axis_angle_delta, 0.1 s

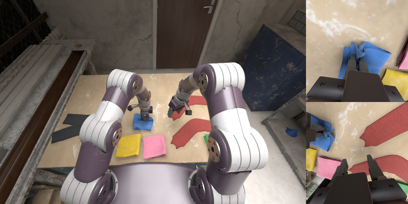R 448 -126 942, -1 14 -99, 50 -86 -13, 55. L 467 48 844, -6 0 -100, -100 0 6, 11. Base. Head 0 52. Camera 17 -1 1599, 62 0 -79, 0 -100 0

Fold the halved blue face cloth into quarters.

right position: 0.0 0.0 0.0; rotation: -0.95 0.33 -0.02 0.1
left position: 0.0 0.1 0.2; rotation: 0.06 -1.00 0.00 0.4; gripper: 0.5
base: 0.0 0.0 0.0
